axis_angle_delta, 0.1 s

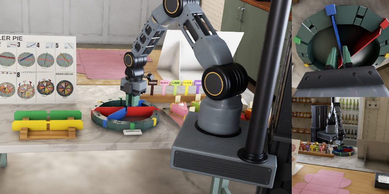R 432 -251 55, 0 0 -100, -95 30 0, 16. Base. Camera 0 1353 721, 21 -91 -36, -96 -26 8

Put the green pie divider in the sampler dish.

position: 0.5 0.4 2.2; rotation: 0.00 0.00 -1.00 1.0
